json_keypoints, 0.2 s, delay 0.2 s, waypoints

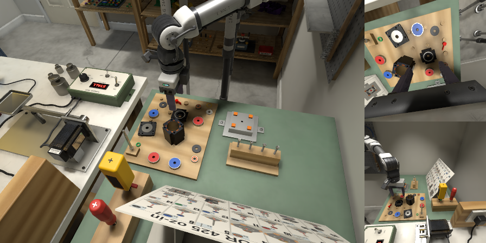R 646 63 117, 0 1 -100, -100 1 0, 66. Base. Camera 1103 255 612, -58 -23 -78, -29 96 -7
{"arm": {"points": [646.0, 62.4, 236.5, 689.0, 62.9, 116.5, 603.1, 63.5, 116.5]}, "base": [0.0, 0.0, 0.000]}

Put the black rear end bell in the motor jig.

{"arm": {"points": [635.4, 63.2, 182.5, 678.3, 66.1, 62.5, 592.4, 62.3, 62.6]}, "base": [0.1, -0.2, 0.000]}
